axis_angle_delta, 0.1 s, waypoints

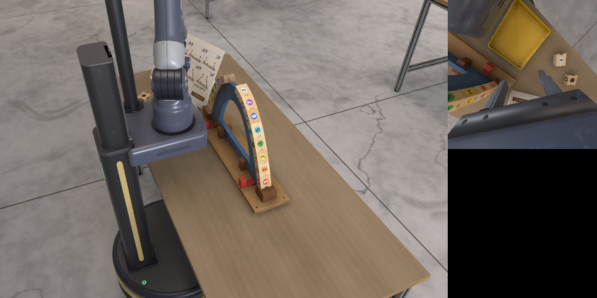R 157 288 229, -11 -3 -99, -84 54 8, 66. Base. Camera -226 -1152 1170, 29 69 -67, 92 -39 1

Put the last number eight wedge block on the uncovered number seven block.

position: -5.8 6.8 -8.0; rotation: -0.45 -0.01 -0.89 7.6
base: 0.0 -0.1 0.0
